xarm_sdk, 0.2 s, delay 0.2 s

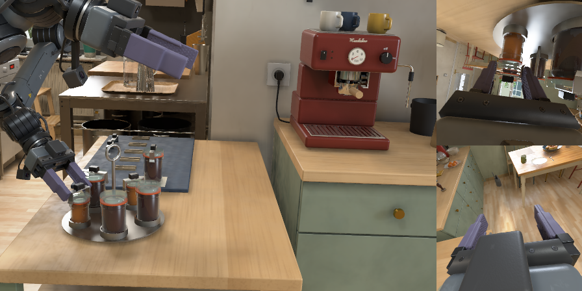R 526 -291 1227, 93 -9 -36, -10 -100 1, 94. L 274 84 888, 69 -45 -57, 54 84 -1, 51. Base. Camera 563 -953 1302, 2 96 -28, 100 -1 4
right.set_servo_cartesian([526.2, -290.9, 1226.6, 179.2, -68.9, -4.8])
right.set_gripper_position(850)
left.set_servo_cartesian([273.7, 83.7, 888.2, -179.2, 55.2, 148.0])
left.set_gripper_position(461)
base.move(0.0, 0.0, 0.0)

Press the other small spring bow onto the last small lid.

right.set_servo_cartesian([526.1, -290.9, 1226.9, 179.2, -68.9, -4.8])
left.set_servo_cartesian([273.7, 83.6, 877.6, -179.2, 55.1, 148.1])
left.set_gripper_position(371)
base.move(0.1, 0.1, 0.0)
